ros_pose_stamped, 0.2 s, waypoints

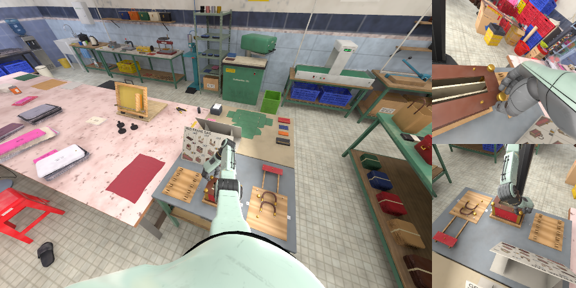R 577 263 157, 0 0 -100, -74 67 0, 30, tips 19 32 149, 31 81 150, 8 81 150, -13 49 80. Base. Head 23 46. Camera 105 32 1011, 64 27 -72, 39 -92 0
pose: {position: {x: 0.5769, y: 0.2635, z: 0.1574}, orientation: {x: 0.407, y: -0.913, z: 0.000, w: 0.002}}
gripper: {position: 0.0299}
thumb: {thumb_x: 0.0195, thumb_y: 0.0318, thumb_z: 0.1490}
index: {index_x: 0.0308, index_y: 0.0807, index_z: 0.1504}
middle: {middle_x: 0.0078, middle_y: 0.0811, middle_z: 0.1503}
ring: {ring_x: -0.0134, ring_y: 0.0487, ring_z: 0.0799}
base: {forward: 0.0000, left: 0.0000, turn_left: 0.000}
head: {pan: 0.401, tilt: 0.798}

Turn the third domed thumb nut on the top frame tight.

pose: {position: {x: 0.5768, y: 0.2632, z: 0.1578}, orientation: {x: 0.404, y: -0.915, z: 0.000, w: 0.002}}
gripper: {position: 0.0288}
thumb: {thumb_x: 0.0195, thumb_y: 0.0338, thumb_z: 0.1490}
index: {index_x: 0.0307, index_y: 0.0786, index_z: 0.1504}
middle: {middle_x: 0.0078, middle_y: 0.0790, middle_z: 0.1503}
ring: {ring_x: -0.0134, ring_y: 0.0487, ring_z: 0.0796}
